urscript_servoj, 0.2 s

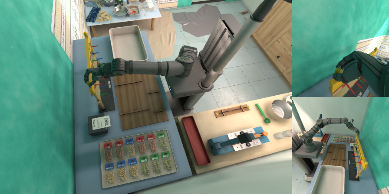R joints -62 58 -86 69 43 44 70, 672 129 367, 58 27 -77, 50 -86 8, 14, tips 12 23 104, 17 50 105, 3 51 105. Torso joints 539. Base. Camera 492 569 1001, -13 -42 -90, -97 23 3
servoj([-1.0795, 1.0128, -1.5024, 1.2106, 0.7510, 0.7670, 1.2142])
rq_move(209)
set_thumb([0.012, 0.023, 0.104])
set_index([0.017, 0.050, 0.105])
set_middle([0.003, 0.051, 0.105])
set_torso([0.539])
set_base([0.000, 0.000, 0.0000])

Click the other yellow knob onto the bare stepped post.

servoj([-1.0756, 1.0177, -1.4933, 1.2127, 0.7566, 0.7555, 1.2150])
rq_move(253)
set_thumb([0.013, 0.041, 0.099])
set_index([0.017, 0.040, 0.101])
set_middle([0.003, 0.044, 0.103])
